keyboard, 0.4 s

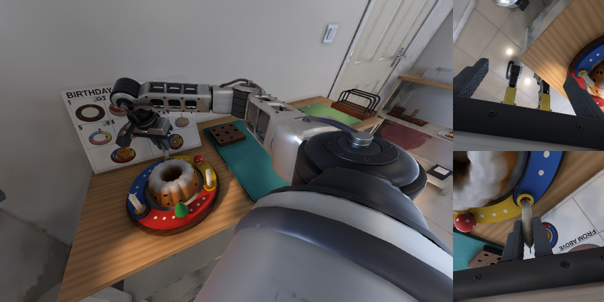R -222 328 419, 5 95 29, -99 0 16, 14. L -399 203 88, 0 100 0, 58 0 81, 110. Base. Head -54 40. Camera 438, 0 64 77, 100 0 0

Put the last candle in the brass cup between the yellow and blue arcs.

R> f9 x5
